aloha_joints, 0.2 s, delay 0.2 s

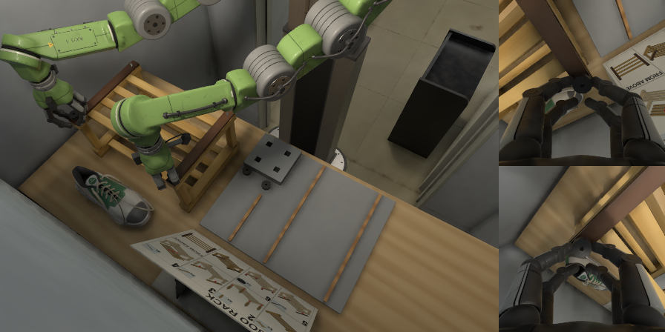R joints 24 39 27 37 133 130 -29, 613 -434 212, 0 0 -100, -74 67 0, 24, tips 19 -20 146, 18 20 147, -18 13 145, -18 -13 145. L joints -28 47 12 45 132 131 38, 607 -79 212, 1 1 -100, 53 85 1, 24, tips 18 20 147, 18 -20 147, -18 -13 144, -18 12 144. Torso joints 831. Base. Camera 822 371 1024, -38 -31 -87, -57 82 -4
[-0.488, 0.818, 0.210, 0.788, 2.308, 2.278, 0.670, 0.19, 0.018, 0.020, 0.147, 0.018, -0.020, 0.147, -0.018, -0.013, 0.144, -0.018, 0.012, 0.144, 0.420, 0.679, 0.473, 0.651, 2.330, 2.263, -0.504, 0.19, 0.019, -0.020, 0.146, 0.018, 0.020, 0.147, -0.018, 0.013, 0.145, -0.018, -0.013, 0.145, 0.831, 0.000, 0.000, 0.000]

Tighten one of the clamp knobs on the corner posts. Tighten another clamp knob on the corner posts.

[-0.510, 0.727, 0.359, 0.734, 2.299, 2.285, -0.248, 0.07, 0.018, 0.011, 0.144, 0.018, -0.007, 0.143, -0.018, -0.008, 0.143, -0.018, 0.008, 0.142, 0.439, 0.785, 0.294, 0.726, 2.330, 2.264, 0.412, 0.06, 0.018, -0.009, 0.143, 0.018, 0.005, 0.142, -0.018, 0.005, 0.142, -0.018, -0.005, 0.142, 0.831, 0.000, 0.000, 0.000]
